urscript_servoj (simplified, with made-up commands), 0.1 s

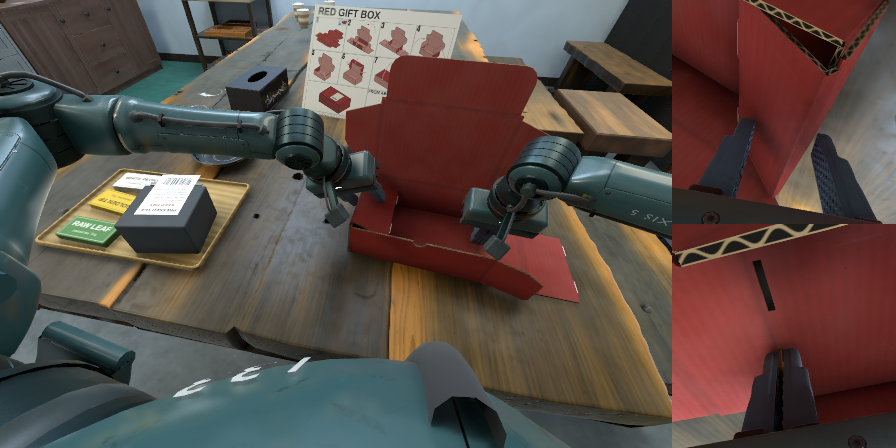R joints 86 35 -94 101 -110 77 -112, 515 -126 17, 30 0 -95, -2 100 0, 2. L joints 91 47 -98 116 63 -53 86, 501 95 68, 50 -37 -79, 0 91 -42, 45. Torso joints 250. Base. Head 18 47. Camera 103 25 418, 65 21 -73, 31 -95 0
right: servoj([1.5042, 0.6125, -1.6436, 1.7573, -1.9261, 1.3495, -1.9632])
right: rq_move(250)
left: servoj([1.5892, 0.8245, -1.7079, 2.0319, 1.0937, -0.9189, 1.4980])
left: rq_move(150)
set_torso([0.250])
set_base([0.000, 0.000, 0.0000])
set_head([0.3192, 0.8160])

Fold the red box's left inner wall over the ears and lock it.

right: servoj([1.4944, 0.6053, -1.6527, 1.7496, -1.9207, 1.3465, -1.9672])
right: rq_move(255)
left: servoj([1.6668, 0.7320, -1.7689, 2.0254, 1.0542, -1.0744, 1.5405])
left: rq_move(160)
set_torso([0.241])
set_base([0.000, 0.000, 0.0001])
